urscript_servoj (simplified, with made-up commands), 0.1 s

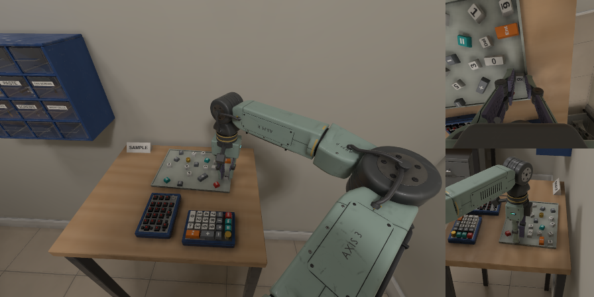R joints 62 104 -87 106 -76 89 -116, 703 -65 34, 0 0 -100, -34 -94 0, 21. Torso joints 569. Base. Camera 242 -8 510, 78 -7 -62, -10 -100 0
servoj([1.0815, 1.8079, -1.5100, 1.8483, -1.3283, 1.5618, -2.0176])
rq_move(210)
set_torso([0.569])
set_base([0.000, 0.000, 0.0000])

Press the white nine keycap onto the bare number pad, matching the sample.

servoj([1.0816, 1.8018, -1.5178, 1.8520, -1.3363, 1.5554, -2.0157])
rq_move(229)
